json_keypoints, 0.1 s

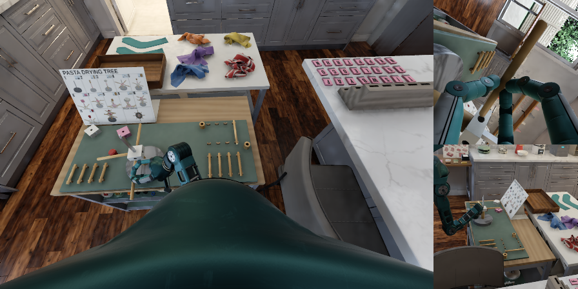R 320 317 156, -13 96 -26, -3 26 97, 7, tips 0 -18 153, 8 4 148, -7 4 148. Base. Head -2 60. Camera 97 -2 764, 50 -2 -86, -4 -100 0
{"arm": {"points": [335.0, 202.3, 187.1, 320.1, 313.8, 143.2, 319.2, 320.7, 169.1], "thumb": [0.0, -18.0, 153.1], "index": [7.5, 4.3, 148.1], "middle": [-7.4, 4.3, 148.1]}, "base": [0.0, 0.0, 0.000], "head": [-0.037, 1.044]}

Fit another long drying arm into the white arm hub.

{"arm": {"points": [335.9, 203.3, 188.0, 321.0, 315.7, 147.4, 320.4, 320.8, 166.7], "thumb": [0.0, -3.9, 146.1], "index": [2.5, 1.3, 145.1], "middle": [-2.3, 1.2, 145.1]}}
